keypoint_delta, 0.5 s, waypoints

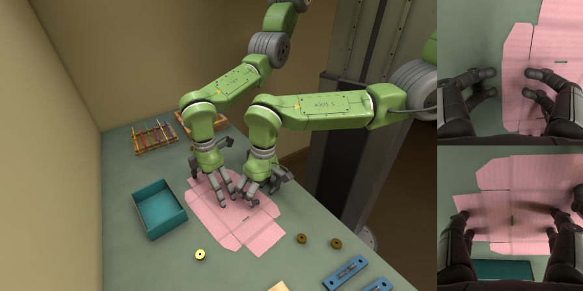R -80 478 454, -1 100 0, 60 0 -80, 126, tips 18 -75 146, 18 75 146, -18 74 146, -18 -75 146. L 54 491 410, -8 100 -6, -80 -10 -60, 40, tips 18 28 131, 18 -28 130, -18 -28 130, -18 28 131. Base. Camera 491, -7 59 80, 99 13 0

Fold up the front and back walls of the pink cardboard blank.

R506516503501496499494504513t500504501i500493503m500495502r500503501 L483501487508501506493499493t500500500i500500501m500500501r500500500 B500500500
